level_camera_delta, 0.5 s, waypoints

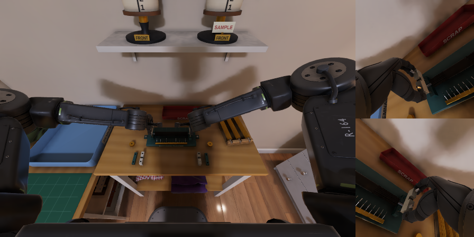R 72 492 365, 0 100 0, 10 0 99, 56, tips 13 4 104, 20 74 105, 5 72 106, -8 34 56, -18 33 50. L -142 492 365, 0 100 0, 9 0 -100, 53, tips 13 -7 105, 20 -76 105, 5 -70 105, -8 -35 49, -18 -34 45. Base. Head 0 49. Camera 585, 0 75 66, 100 0 0

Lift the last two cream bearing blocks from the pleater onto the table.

R498436477500500500484t500506501i500494501m500497499r500500500l500500500 L501435478500500500482t501487499i499505500m500502499r500499500l500499500 B500500500 E501500
